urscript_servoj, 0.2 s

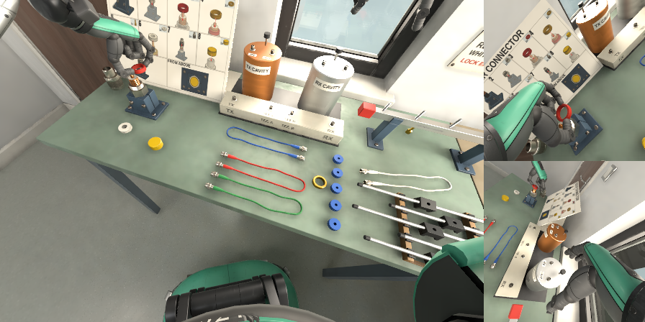R joints 129 71 -93 79 116 -81 -34, 562 -379 282, 1 1 -100, 70 71 1, 96, tips 15 -12 123, 21 106 124, 4 106 125, -13 107 122, -28 104 102. L joints 81 34 -47 76 71 -76 -13, 670 155 131, 0 0 -100, -73 68 0, 18, tips 17 -24 106, 17 -69 108, 6 -45 64, -10 -43 56, -22 -42 51. Torso joints 155. Base. Camera 182 -15 419, 52 -13 -84, -17 -98 4
servoj([2.2494, 1.2317, -1.6204, 1.3871, 2.0201, -1.4055, -0.5858]) # right
rq_move(0) # right
set_thumb([0.015, -0.012, 0.123]) # right
set_index([0.021, 0.106, 0.124]) # right
set_middle([0.004, 0.106, 0.125]) # right
set_ring([-0.013, 0.107, 0.122]) # right
set_little([-0.028, 0.104, 0.102]) # right
servoj([1.4054, 0.5885, -0.8183, 1.3220, 1.2353, -1.3210, -0.2300]) # left
rq_move(206) # left
set_thumb([0.017, -0.024, 0.106]) # left
set_index([0.017, -0.069, 0.108]) # left
set_middle([0.006, -0.045, 0.064]) # left
set_ring([-0.010, -0.043, 0.056]) # left
set_little([-0.022, -0.042, 0.051]) # left
set_torso([0.155])
set_base([0.000, 0.000, 0.0000])

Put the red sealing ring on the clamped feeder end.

servoj([2.2492, 1.2307, -1.6205, 1.3858, 2.0202, -1.4058, -0.5863]) # right
servoj([1.4302, 0.5736, -0.7955, 1.1845, 1.3113, -1.3451, -0.4454]) # left
rq_move(247) # left
set_thumb([0.017, -0.028, 0.104]) # left
set_index([0.018, -0.062, 0.105]) # left
set_middle([0.006, -0.045, 0.063]) # left
set_little([-0.022, -0.041, 0.052]) # left
set_base([0.000, 0.000, 0.0005])
